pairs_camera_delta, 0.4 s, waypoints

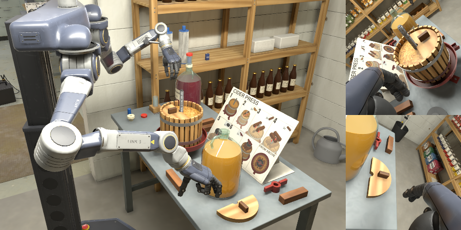R 84 254 1022, 0 89 46, 100 -2 4, 96, tips 15 -12 123, 23 106 124, 6 106 125, -10 40 66, -22 39 59. L -15 -202 1610, 0 89 45, -53 -39 76, 34, tips 15 -22 124, 24 -71 125, 6 -72 125, -10 -40 66, -21 -39 60. Base. Camera 1604, 0 -89 -46

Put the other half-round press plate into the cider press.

R: position x=-1 y=+0 z=+0 rotation rx=+0.1 ry=+0.0 rz=+0.0 thumb thumb_x=+0 thumb_y=+0 thumb_z=+0 index index_x=+0 index_y=+0 index_z=+0 middle middle_x=+0 middle_y=+0 middle_z=+0 ring ring_x=+0 ring_y=+0 ring_z=+0 little little_x=+0 little_y=+0 little_z=+0 | L: position x=+0 y=+0 z=+0 rotation rx=+0.1 ry=+0.0 rz=+0.0 grip=+1 thumb thumb_x=+0 thumb_y=+0 thumb_z=+0 index index_x=+0 index_y=+0 index_z=+0 little little_x=+0 little_y=+0 little_z=+0 | base forward=+27 left=+33 turn_left=+0.5
